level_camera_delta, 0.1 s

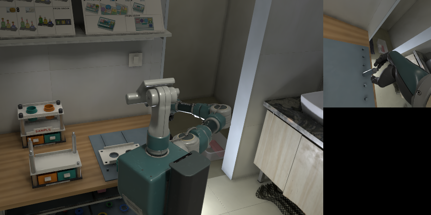R 81 971 1606, -1 100 0, 16 0 99, 32, tips 15 23 124, 23 70 125, 6 71 126, -10 40 66, -21 39 60. Base. Camera 1092, 4 47 88, 100 -7 0

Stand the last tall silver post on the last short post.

R500518500500500500501t500500500i500500500m500499500r500500499l500500500 B500500500
